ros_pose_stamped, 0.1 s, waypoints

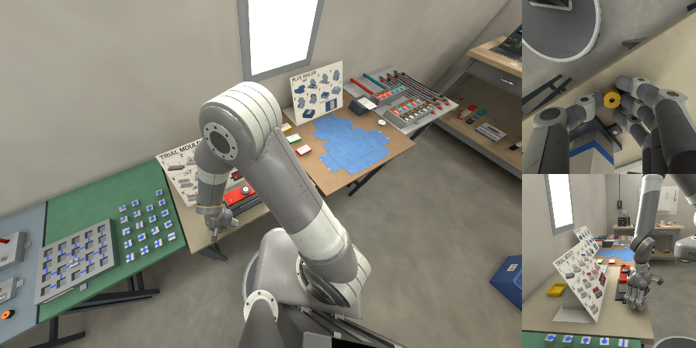R 200 379 24, 1 0 -100, -7 100 0, 23, tips 0 -20 174, 30 18 176, 0 26 178, -30 18 176. Base. Camera 7 169 859, 51 9 -85, 17 -99 0
pose: {position: {x: 0.2000, y: 0.3789, z: 0.0240}, orientation: {x: -0.034, y: 0.999, z: 0.000, w: 0.003}}
gripper: {position: 0.0228}
thumb: {thumb_x: 0.0000, thumb_y: -0.0198, thumb_z: 0.1740}
index: {index_x: 0.0303, index_y: 0.0177, index_z: 0.1761}
middle: {middle_x: 0.0000, middle_y: 0.0263, middle_z: 0.1782}
ring: {ring_x: -0.0303, ring_y: 0.0179, ring_z: 0.1761}
base: {forward: 0.0000, left: 0.0000, turn_left: 0.000}

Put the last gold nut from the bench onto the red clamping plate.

pose: {position: {x: 0.2081, y: 0.3772, z: 0.0872}, orientation: {x: -0.154, y: 0.988, z: -0.001, w: -0.001}}
gripper: {position: 0.0080}
thumb: {thumb_x: 0.0000, thumb_y: -0.0127, thumb_z: 0.1717}
index: {index_x: 0.0303, index_y: 0.0161, index_z: 0.1762}
middle: {middle_x: 0.0000, middle_y: 0.0140, middle_z: 0.1750}
ring: {ring_x: -0.0303, ring_y: 0.0182, ring_z: 0.1759}
base: {forward: 0.0010, left: 0.0000, turn_left: 0.000}
